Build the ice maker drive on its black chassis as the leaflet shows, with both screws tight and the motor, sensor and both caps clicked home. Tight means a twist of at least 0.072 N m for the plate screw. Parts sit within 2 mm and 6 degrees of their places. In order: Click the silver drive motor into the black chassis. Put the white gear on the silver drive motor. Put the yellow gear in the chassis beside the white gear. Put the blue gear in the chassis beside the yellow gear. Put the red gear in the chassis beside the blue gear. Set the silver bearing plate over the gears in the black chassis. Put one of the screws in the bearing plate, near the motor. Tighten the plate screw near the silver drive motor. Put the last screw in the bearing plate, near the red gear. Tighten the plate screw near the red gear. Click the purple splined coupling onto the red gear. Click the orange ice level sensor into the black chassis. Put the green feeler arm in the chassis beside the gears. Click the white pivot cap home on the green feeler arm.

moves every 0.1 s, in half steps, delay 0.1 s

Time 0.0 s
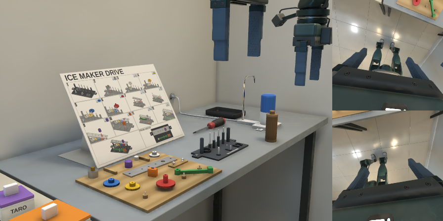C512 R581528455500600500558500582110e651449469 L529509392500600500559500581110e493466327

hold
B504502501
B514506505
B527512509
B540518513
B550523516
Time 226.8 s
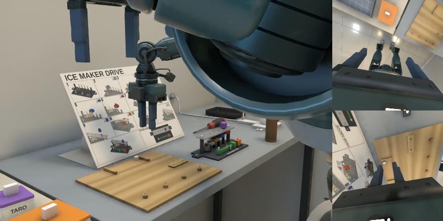C512 R482568501500600500578500437027e557496493 L478509391500600500550500586110e449466323

R461548492
R482556496
R494554500
R501540503e493512496
R502526501
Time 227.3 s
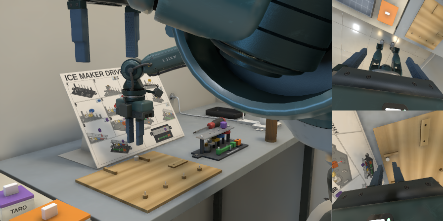C512 R475580500500600500578500437027e546502488 L478509391500600500550500586110e449466323

R500512500
hold
hold
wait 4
R500506500
R500514500
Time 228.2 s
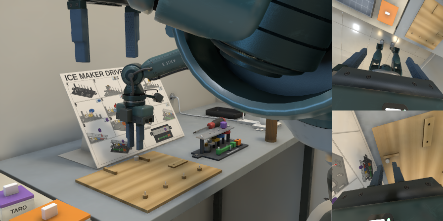C512 R475582500500600500578501437027e545503488 L478509391500600500550500586110e449466323

R500526500
R500532500
R500532500
R500526500
R500516500
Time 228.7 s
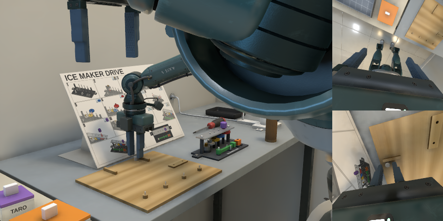C512 R475589500500600500578500437027e544506487 L478509391500600500550500586110e449466323

R500510500
R500504500
hold
R500500500500502500473
hold
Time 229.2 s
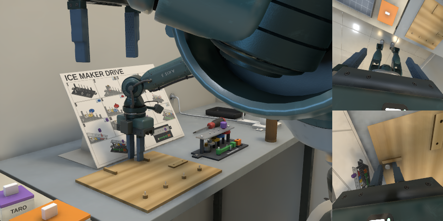C512 R475591500500600500578500437026e544508486 L478509391500600500550500586110e449466323

hold
hold
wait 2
R500496500
R500490500
R500474500
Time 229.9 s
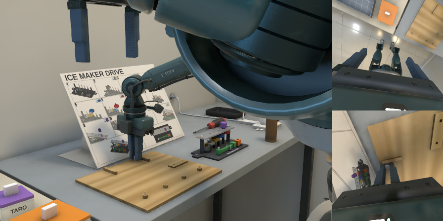C512 R475591500500600500577500437013e544508486 L478509391500600500550500586110e449466323

R500458500
R502440501
R504428501
R518428504
R536440505
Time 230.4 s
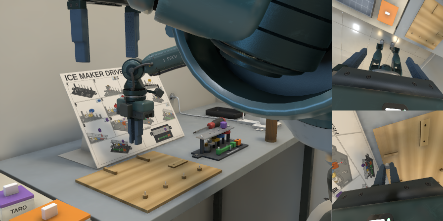C512 R476577500500600501577501437013e547501489 L478509391500600500550500586110e449466323

R561460511
R583476516
R601490520
R609498520
R612502519
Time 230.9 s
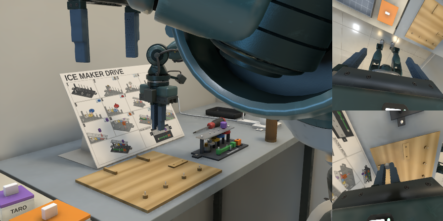C512 R495569504499600501577501437013e565496495 L478509391500600500550500586110e449466323

R609500520
R611500521
R609500520
R605506519
R593512517
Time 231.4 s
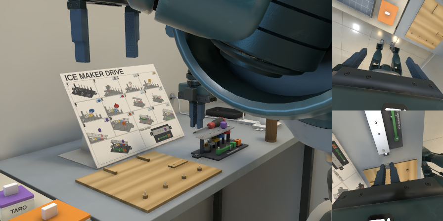C512 R523569509499600500577501437013e593495494 L478509391500600500550500586110e449466323

R574528513
R549542510
R525552506
R510554503
R502544501
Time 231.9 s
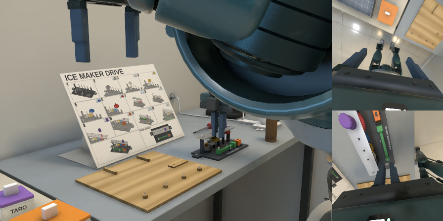C512 R538578511500600500577500437013e605496491 L478509391500600500550500586110e449466323

R500526500
R500512500
hold
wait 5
R500502500
R500506500500498500500
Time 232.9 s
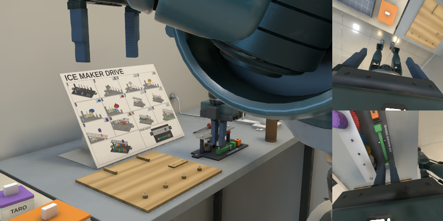C512 R538584511500600500577500437013e604497491 L478509391500600500550500586110e449466323

R500510500
R500510500
R500508500
R500506500
hold
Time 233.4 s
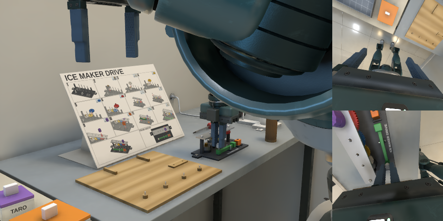C512 R538585511500600500578500437013e603498492 L478509391500600500550500586110e449466323

hold
hold
hold
R500502500
R500504500
R500508500
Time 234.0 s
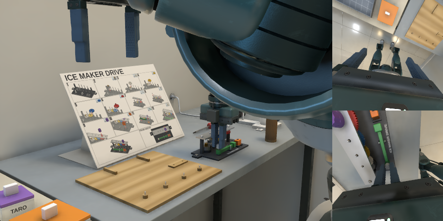C512 R538586511500600500578500437013e603498492 L478509391500600500550500586110e449466323

R500510500
R500512500
R500516500e490496505
R500522500
R498524499
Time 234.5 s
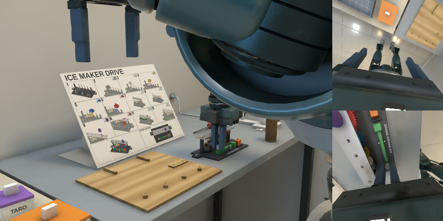C512 R538587511500600500578500437013e602497492 L478509391500600500550500586110e449466323

R500526500
R500528500
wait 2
R498520499
R498514499
R498506499
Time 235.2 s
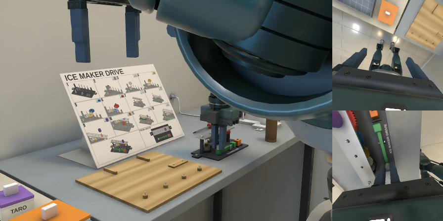C512 R538587511500600500578500437013e602497492 L478509391500600500550500586110e449466323

R498502499
R498500499
R498498499
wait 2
R498498499500500500510
R498498499500500500507
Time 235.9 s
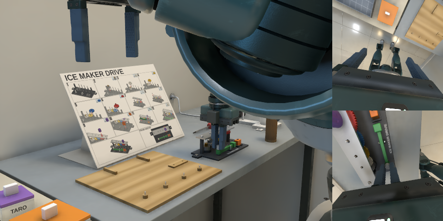C512 R538587511500600500578500437013e602497492 L478509391500600500550500586110e449466323

hold
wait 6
R502502501
hold
hold
hold
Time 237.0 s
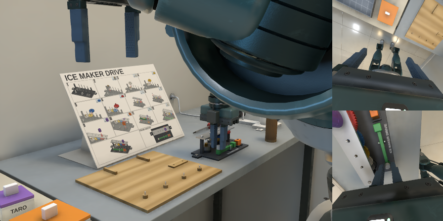C512 R538587511500600500578500437020e602497492 L478509391500600500550500586110e449466323

R500496500
R500490500
R500478500
R500464500
R498446499
R498432499
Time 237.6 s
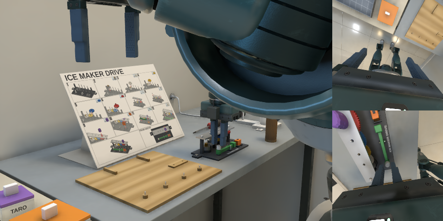C512 R538582511500600500578500437020e604496491 L478509391500600500550500586110e449466323

R501424498
R501422498
R500428500
R500438500
R500454500
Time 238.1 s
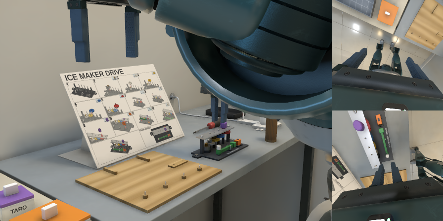C512 R538564511500600500578500437020e609494489 L478509391500600500550500586110e449466323

R500472500
R500488500
hold
hold
hold
